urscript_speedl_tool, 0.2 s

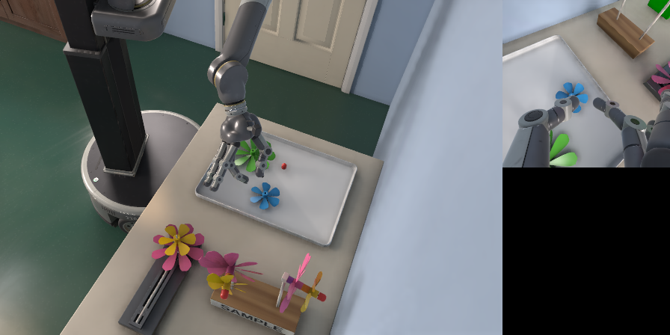R 51 1013 730, 26 79 -56, -87 -5 -48, 24, tips 0 -25 176, 30 124 157, 0 22 178, -30 122 159. Camera 1120, 4 80 59, 100 -5 0

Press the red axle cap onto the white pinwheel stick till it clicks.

speedl(in_tool([-0.083, -0.208, 0.012, 0.32, 0.01, -0.43]), a=5)
rq_move(215)
set_thumb([0.000, 0.000, 0.000])
set_index([0.000, 0.000, 0.000])
set_middle([0.000, 0.000, 0.000])
set_ring([0.000, 0.000, 0.000])
